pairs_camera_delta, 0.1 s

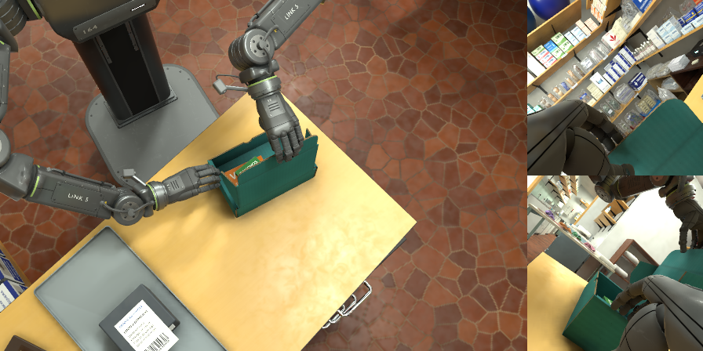R -142 8 1197, 47 2 88, 77 -51 -39, 55, tips 12 7 105, 18 73 105, 4 76 104, -10 72 102, -23 71 93. L 28 -47 1010, 16 69 71, -36 -63 69, 23, tips 13 -22 105, 18 -57 105, 4 -57 105, -11 -58 102, -23 -60 92. Base. Camera 1184, 1 -35 -94

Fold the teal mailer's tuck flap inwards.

R: position x=+1 y=+2 z=+5 rotation rx=+0.0 ry=-0.8 rz=+0.3 grip=-4 thumb thumb_x=+0 thumb_y=-1 thumb_z=+0 index index_x=+0 index_y=-1 index_z=+0 middle middle_x=-1 middle_y=-6 middle_z=+1 little little_x=-1 little_y=+3 little_z=-1 | L: position x=+1 y=+1 z=+1 rotation rx=+0.1 ry=-0.1 rz=+0.0 grip=+1 thumb thumb_x=+0 thumb_y=+0 thumb_z=+0 index index_x=+0 index_y=+0 index_z=+0 middle middle_x=+0 middle_y=+0 middle_z=+0 ring ring_x=+0 ring_y=+0 ring_z=+0 little little_x=+0 little_y=+0 little_z=+0 | base forward=+0 left=+0 turn_left=+0.0
